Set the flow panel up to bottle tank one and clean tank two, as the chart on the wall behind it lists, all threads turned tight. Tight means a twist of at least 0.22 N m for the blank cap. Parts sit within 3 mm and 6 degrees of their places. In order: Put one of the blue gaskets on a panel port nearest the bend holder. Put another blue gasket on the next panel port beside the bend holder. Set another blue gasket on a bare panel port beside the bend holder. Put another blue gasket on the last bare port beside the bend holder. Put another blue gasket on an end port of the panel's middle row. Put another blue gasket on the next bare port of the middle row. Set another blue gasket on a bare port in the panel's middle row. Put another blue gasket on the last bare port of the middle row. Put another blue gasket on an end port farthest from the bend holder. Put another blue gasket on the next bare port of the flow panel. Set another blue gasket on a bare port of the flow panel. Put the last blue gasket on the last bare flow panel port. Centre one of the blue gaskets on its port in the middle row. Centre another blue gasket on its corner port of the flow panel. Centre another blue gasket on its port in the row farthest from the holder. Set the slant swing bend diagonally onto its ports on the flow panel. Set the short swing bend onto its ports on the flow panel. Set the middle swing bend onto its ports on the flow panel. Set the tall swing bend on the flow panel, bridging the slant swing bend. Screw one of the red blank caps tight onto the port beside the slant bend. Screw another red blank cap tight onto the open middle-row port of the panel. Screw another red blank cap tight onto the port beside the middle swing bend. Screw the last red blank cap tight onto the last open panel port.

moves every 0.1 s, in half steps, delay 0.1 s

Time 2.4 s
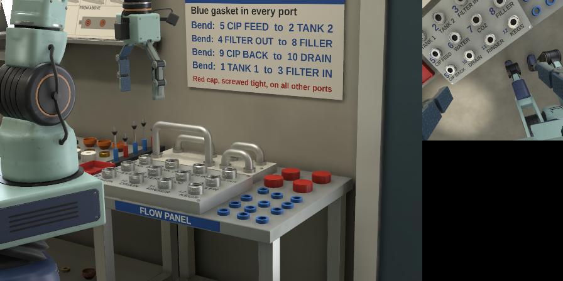C514 R461567642500600500557500418138e436461565

hold
B502500505
B508501518
B517502534
B524503549
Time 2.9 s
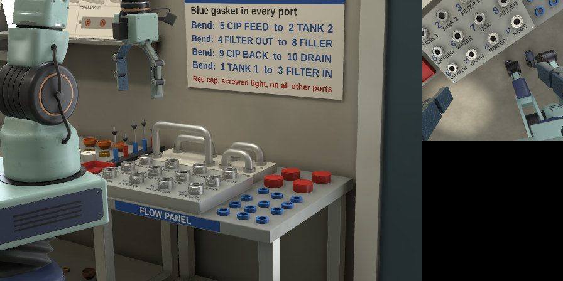C514 R458567646500600501562500421138e437461568

B529503560
B532504565
B532504567
B529504562
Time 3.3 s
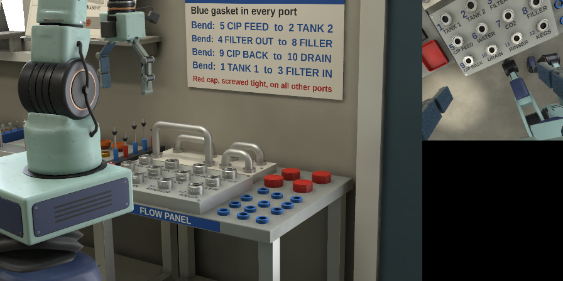C514 R447567661500600500576500435138e442461581

B525504552
B519503538
B511501523
hold
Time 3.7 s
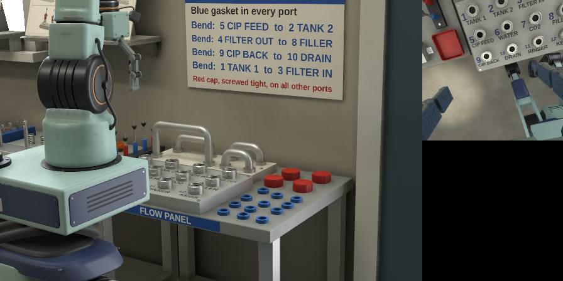C514 R438567670500600500583500444138e443461590

hold
hold
hold
hold
R512494495
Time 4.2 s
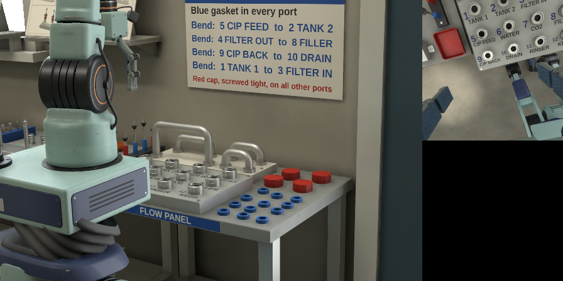C514 R438567670500600500583500444138e443461589

R526490488498500499460
R554502477498500499460
R577520469500500500460
R590532464500500500460
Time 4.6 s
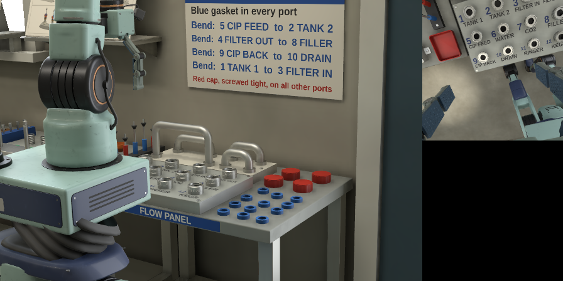C514 R447567666500600500583500445121e444460586

R593538460500500500460
R593544460500500500460
R593546460500500500460
R591548462501500498466
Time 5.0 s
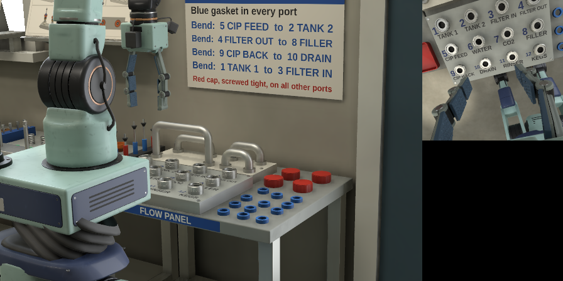C514 R464574659499600500583501445071e446460585

R590548464
R589550461
R588550463
R588552463
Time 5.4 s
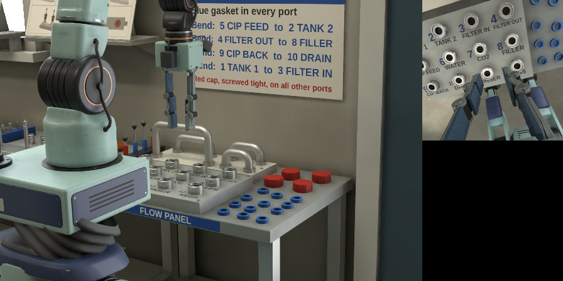C514 R487587649500600500583501445037e455462589

R588554465
R586554465
R586556465
R583558466
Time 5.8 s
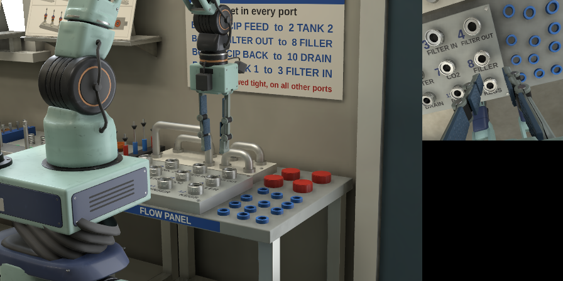C514 R504597642500600500583500445037e464466593

R583562466500500500500
R577564469
R567562474
R544552483
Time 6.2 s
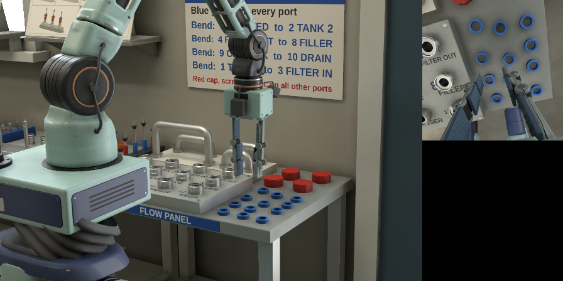C514 R522611634499600500583501445037e479474598

R521536491
R505516497
R500504500
hold
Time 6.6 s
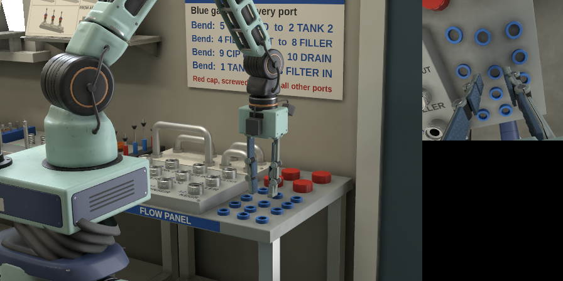C514 R529619632499600500583500445037e487479600

hold
R503512497
R505522495
R505524495
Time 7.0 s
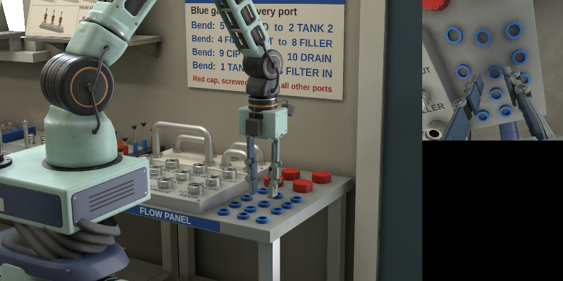C514 R529621631500600500583500445037e488480601

R501520498
R500512500
R500506500
hold
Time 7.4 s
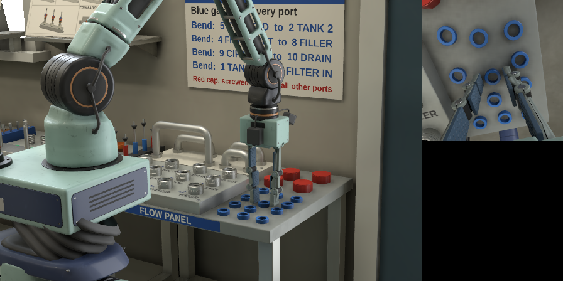C514 R529625631500600500583500445037e489482601

hold
R500500500500500500462
hold
hold
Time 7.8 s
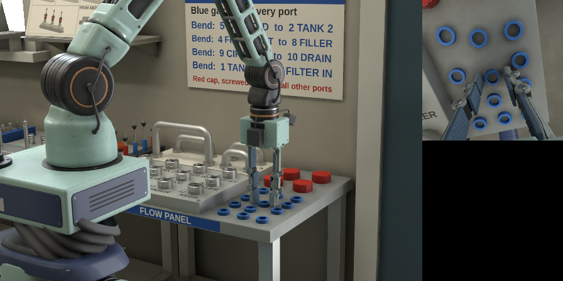C514 R529625631500600500583500445036e490482601

hold
hold
hold
R500498500
R498486501
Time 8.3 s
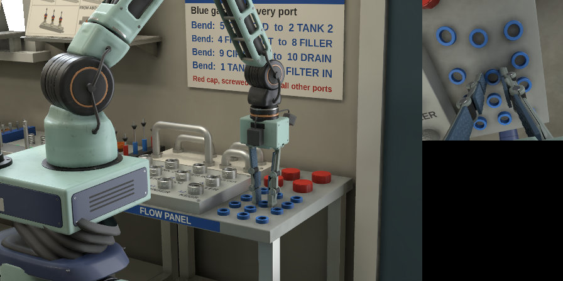C514 R529625631500600500583500445026e490482601

R492472506
R472458526
R452450547
R437454560
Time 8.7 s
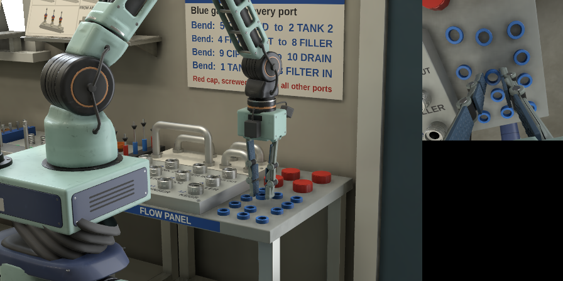C514 R525618635500600500583500445026e482477601

R429462566
R426470569
R423472573
R425476573500500500500
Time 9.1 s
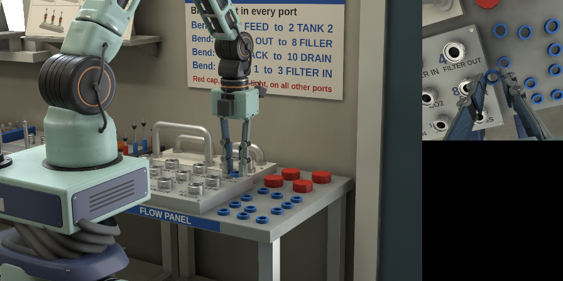C514 R512610648500600500583500445026e474474604

R423480573
R423484573
R425484573
R425488573
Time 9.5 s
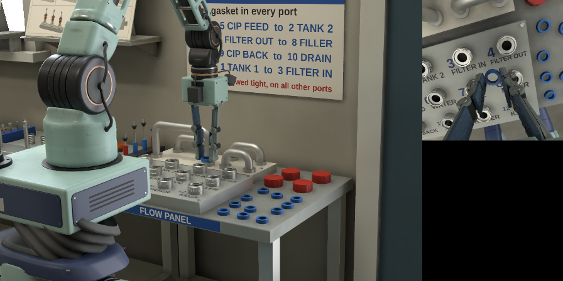C514 R495605664501600500583499445026e465473610

R425490573
R423492573
R422494575
R425500573
